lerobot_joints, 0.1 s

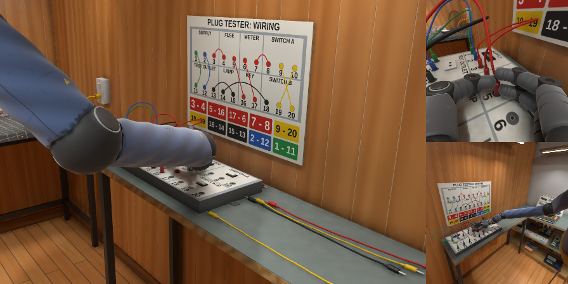R joints 38 22 -61 67 -29 21 125, 854 123 68, 26 93 -26, 95 -29 -10, 0, tips 0 -13 158, 15 5 160, -15 14 161. Torso joints 929. Base. Camera 244 -1148 546, 47 83 -30, 87 -49 1
{"j1.pos": 37.8, "j2.pos": 22.1, "j3.pos": -60.5, "j4.pos": 66.6, "j5.pos": -29.2, "j6.pos": 21.2, "j7.pos": 125.0, "grip.pos": 0, "thumb_x.pos": 0.0, "thumb_y.pos": -12.9, "thumb_z.pos": 157.8, "index_x.pos": 15.2, "index_y.pos": 5.2, "index_z.pos": 159.8, "middle_x.pos": -15.2, "middle_y.pos": 13.9, "middle_z.pos": 160.9, "t1.pos": 929.2, "forward.pos": 0.0, "left.pos": 0.0, "turn_left.pos": 0.0}

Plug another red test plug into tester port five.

{"j1.pos": 37.4, "j2.pos": 21.9, "j3.pos": -60.4, "j4.pos": 65.8, "j5.pos": -29.3, "j6.pos": 22.3, "j7.pos": 125.2, "grip.pos": 0, "thumb_x.pos": 0.0, "thumb_y.pos": -3.7, "thumb_z.pos": 152.2, "index_x.pos": 15.2, "index_y.pos": -2.6, "index_z.pos": 155.6, "middle_x.pos": -15.2, "middle_y.pos": 4.3, "middle_z.pos": 155.8, "t1.pos": 928.3, "forward.pos": 0.0, "left.pos": 0.0, "turn_left.pos": 0.0}
